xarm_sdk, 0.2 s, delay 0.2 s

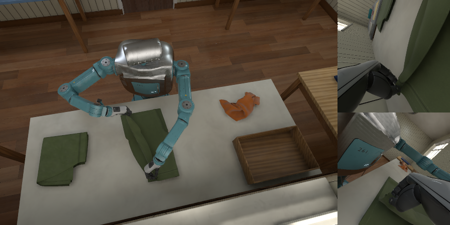R 414 -106 73, -13 22 -97, -24 94 24, 0, tips 13 45 121, 17 58 125, 4 57 124. L 793 109 54, 39 26 -88, -35 93 12, 0, tips 17 -41 123, 21 -57 125, 4 -54 124. Base. Camera 958 165 1208, -45 1 -89, -4 100 3
right.set_servo_cartesian([413.8, -105.7, 72.9, 165.9, -3.8, -164.8])
right.set_gripper_position(0)
right.move_thumb(13.3, 45.4, 121.0)
right.move_index(17.4, 58.4, 124.9)
right.move_middle(4.1, 56.9, 124.4)
left.set_servo_cartesian([792.6, 108.5, 53.7, 172.0, 27.3, -163.2])
left.set_gripper_position(0)
left.move_thumb(16.6, -41.4, 123.0)
left.move_index(20.7, -56.5, 125.3)
left.move_middle(4.3, -53.6, 123.9)
base.move(0.0, 0.0, 0.0)

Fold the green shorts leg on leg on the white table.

right.set_servo_cartesian([416.7, -117.1, 35.1, 161.1, -4.6, -164.5])
right.move_thumb(18.4, 64.5, 111.7)
right.move_index(19.6, 38.1, 116.0)
right.move_middle(4.8, 48.8, 120.6)
left.set_servo_cartesian([793.4, 103.3, 32.9, 170.4, 30.0, -164.9])
left.move_thumb(16.8, -51.4, 119.4)
left.move_index(20.4, -47.2, 122.0)
left.move_middle(4.4, -52.5, 123.4)
base.move(-0.1, 0.3, 0.0)
